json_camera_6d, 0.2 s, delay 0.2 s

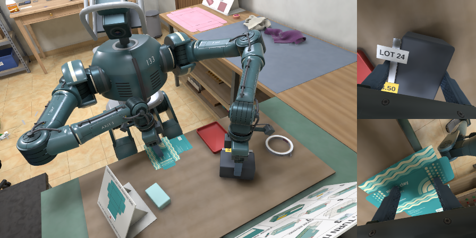R -74 107 901, 30 69 66, -16 -64 75, 61. L 195 140 777, 10 74 66, -17 67 -73, 80. Base. Camera 693, -9 -74 -66
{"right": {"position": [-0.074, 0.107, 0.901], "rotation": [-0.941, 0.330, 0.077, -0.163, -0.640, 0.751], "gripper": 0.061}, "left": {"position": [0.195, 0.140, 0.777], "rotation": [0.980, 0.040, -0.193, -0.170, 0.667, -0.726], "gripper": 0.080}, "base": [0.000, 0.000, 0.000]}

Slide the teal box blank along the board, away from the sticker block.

{"right": {"position": [-0.075, 0.108, 0.903], "rotation": [-0.942, 0.329, 0.074, -0.166, -0.644, 0.747], "gripper": 0.060}, "left": {"position": [0.195, 0.142, 0.779], "rotation": [0.980, 0.040, -0.193, -0.170, 0.664, -0.728], "gripper": 0.070}, "base": [0.000, 0.000, 0.000]}
